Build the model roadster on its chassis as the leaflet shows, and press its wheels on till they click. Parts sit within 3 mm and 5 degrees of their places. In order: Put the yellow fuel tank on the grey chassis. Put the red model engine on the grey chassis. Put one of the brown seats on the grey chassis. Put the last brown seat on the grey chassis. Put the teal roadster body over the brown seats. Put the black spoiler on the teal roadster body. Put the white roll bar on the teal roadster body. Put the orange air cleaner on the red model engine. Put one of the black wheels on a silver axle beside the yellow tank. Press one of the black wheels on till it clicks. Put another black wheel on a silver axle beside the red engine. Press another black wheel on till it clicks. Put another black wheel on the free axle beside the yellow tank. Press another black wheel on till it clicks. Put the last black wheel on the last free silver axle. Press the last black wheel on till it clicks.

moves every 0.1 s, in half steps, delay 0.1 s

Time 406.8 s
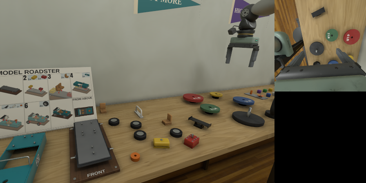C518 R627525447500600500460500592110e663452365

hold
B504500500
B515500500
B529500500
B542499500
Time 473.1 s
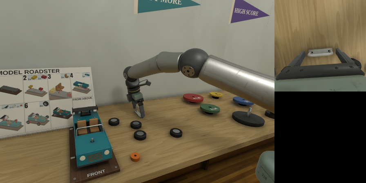C518 R505599456522597509538500407107e548517384

hold
R500500500500500500470
hold
hold
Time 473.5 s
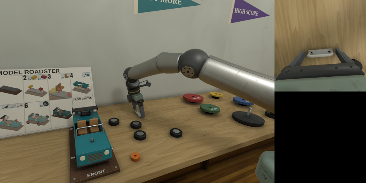C518 R505599456522597509538500408092e548517384

hold
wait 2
R500482500500500500490
R499460498500498500500
R489436487500490500500
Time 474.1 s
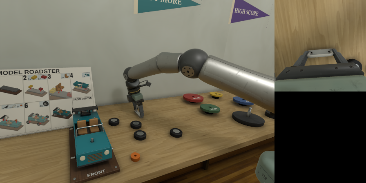C518 R505598456522597509538500408083e548517384

R473424471500478500500
R449430446500458500500
R430442427499442498500
R421450418499436498500
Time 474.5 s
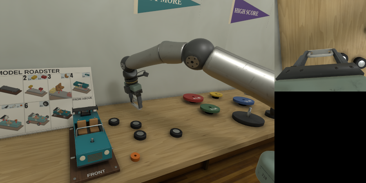C518 R499583450519597513554500416083e548508378

R420450416500436500500
R420450416500436500500
R419452414500434500500
R419452414500434500500
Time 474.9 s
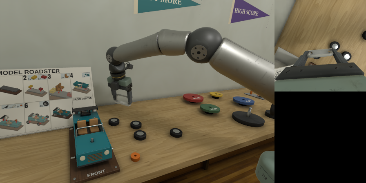C518 R481572431512597521588500452083e546502366

R419450414498436501500
R419452414498436501500
R420458416500436500500
R422478417501438502500
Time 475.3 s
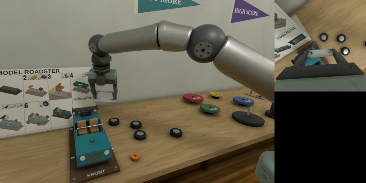C518 R463561413500597524600500500083e544501359

R432508426500446500500
R459548455500466500500
R484578484
R497570499498498501500
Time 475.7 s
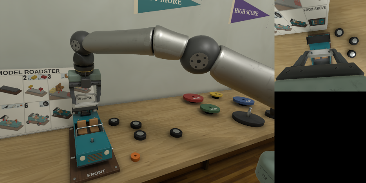C518 R449563398492597523593499538083e540508356

R500548500
R500522500
R500506500
hold
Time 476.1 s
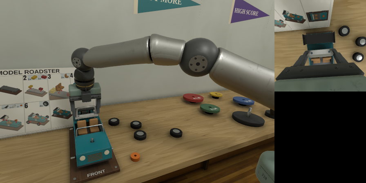C518 R449574398491597522592500539083e539510355

hold
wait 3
R500502500
R500506500
R502508499
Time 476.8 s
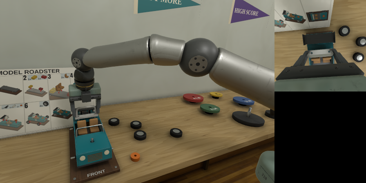C518 R449574398491597522592500539083e539510355

R502510499
R500508500
R498510501
R500510500
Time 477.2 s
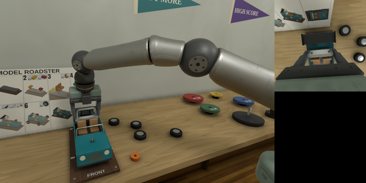C518 R449576397491597522592500539083e539510355

R500510500
R500508500
hold
R500500500
R500500500500500500500
hold
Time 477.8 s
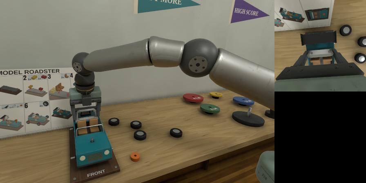C518 R449577398491597522592500539083e539510355

hold
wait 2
R500500500500500500510
R500500500500500500508
hold
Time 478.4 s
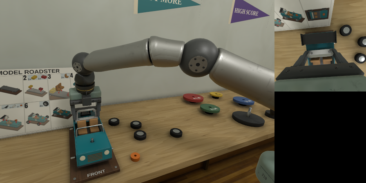C518 R449577398491597522592500539091e539510355

hold
hold
hold
R502484495
R506466492
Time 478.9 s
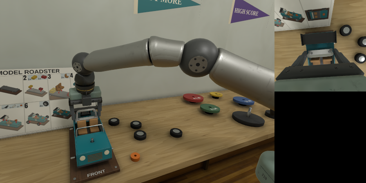C518 R449577398491597522592500539091e539510355

R509442484
R518430479499496498500
R545450465495488498500
R573484455492478496500
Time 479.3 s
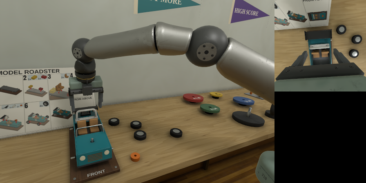C518 R452565393491597521591500541091e542502353

R592510447489472493500
R602532446489470491467
R604544447488468489500
R608544446488468489500
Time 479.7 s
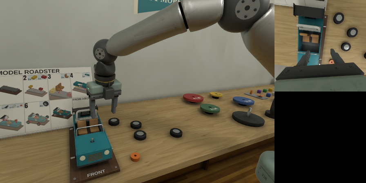C518 R472568382492599511580500559059e556481347

R607544448488468489500
R605546449489468487500
R585554458492476488500
R556566472495484493500
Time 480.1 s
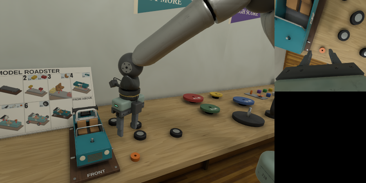C518 R495578370498600502564500577058e568470347

R530562488497492497500
R511546496
R502524499499500498500
hold
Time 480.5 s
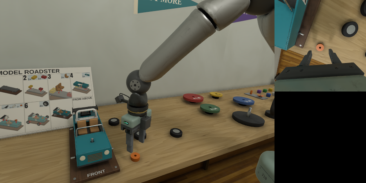C518 R501590367500600500560500580058e567471348

hold
hold
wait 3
R500512500
R500526500
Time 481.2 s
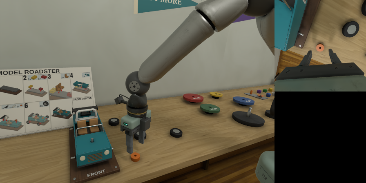C518 R500590367500600500560500580058e566472348

R500538500
R498544501
R500540500
R500528500
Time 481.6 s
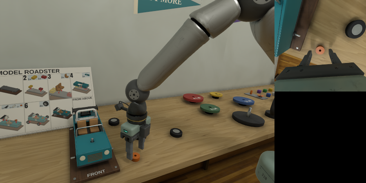C518 R500598367500600500560500580058e562476349

R500514500
hold
hold
R500498500500500500470
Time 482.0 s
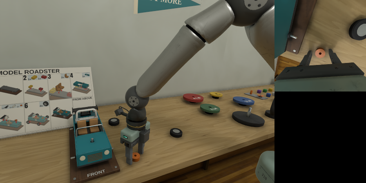C518 R500602367500600500560500580058e560478349

R500500500
hold
hold
hold
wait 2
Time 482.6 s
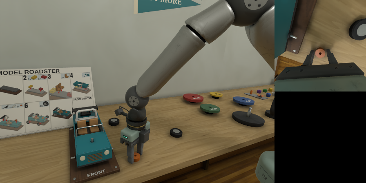C518 R500602367500600500560500580033e560478349

hold
hold
R500500500500500500494
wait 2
R500480500
R496460499
R479436495
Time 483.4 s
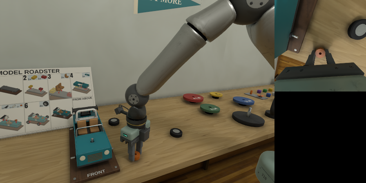C518 R500599367500600500560500580033e561477349

R459420491
R434408487
R418406484
R411406482
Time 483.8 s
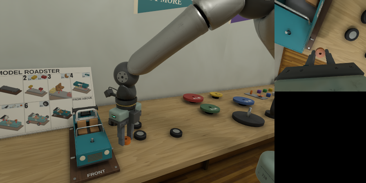C518 R489581365500600500560500580033e564474347

R409408483500502500500
R407424482
R411452482
R443514488
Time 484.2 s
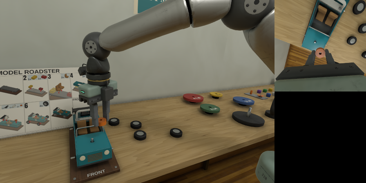C518 R469562361501600500560499580033e557480345

R478570497
R496574499
R500550500
R500524500
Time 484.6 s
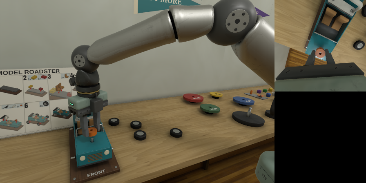C518 R464573361500600500560500580033e550489345

hold
hold
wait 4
R500502500
R502504499
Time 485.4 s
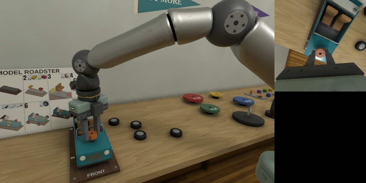C518 R464575361500600500560500580033e549489345

R502508499
R500508500
R500508500
R500510500
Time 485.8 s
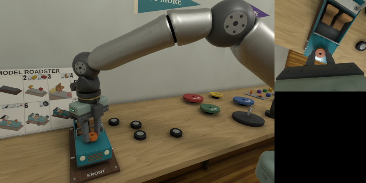C518 R464577361500600500560500580033e549490345

R500510500
R500510500
R500510500
R500510500
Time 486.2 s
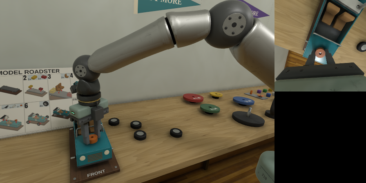C518 R464579361500600500560500580033e548490345

R500508500
hold
R500500500
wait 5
R500500500500500500510
R500500500500500500509
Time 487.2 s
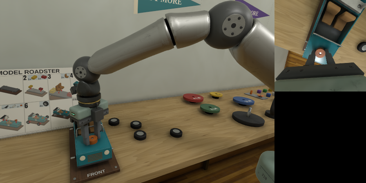C518 R464580361500600500560500580033e548491345

hold
hold
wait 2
R500482500
R501462504
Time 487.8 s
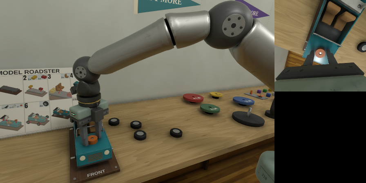C518 R464580361500600500560500580042e548491345

R510442518502492506500
R521438537506480511538
R539472569510464518500
R552514594513452525500
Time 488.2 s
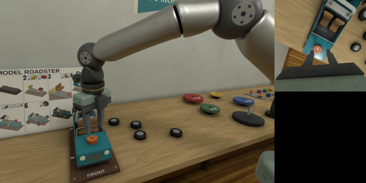C518 R467569365496600502555500584057e554484346

R558534607511446532500
R559536602509446533500
R556536595506448530500
R551532586502452529500e561492595
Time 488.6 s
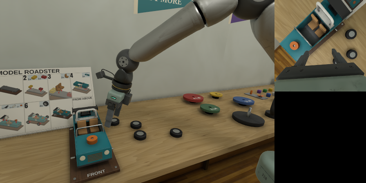C518 R479574386473596505518500598080e569472358

R550530584499454528500e558506600
R549530580497454527500e559518609
R552530582495454527500e561534614
R555530585492452530500e570552624
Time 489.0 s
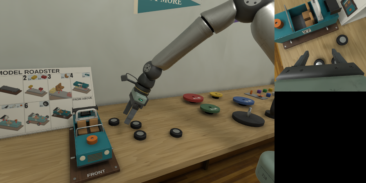C518 R490581404454588491483501599080e582473380

R560530587489448529500
R556528582488452527500
R547526568489460523500
R526524540492474513500
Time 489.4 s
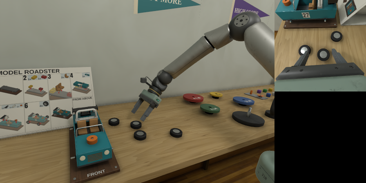C518 R503588422444575466449500586080e597487406

R506524513494486506500
R497514499
hold
hold
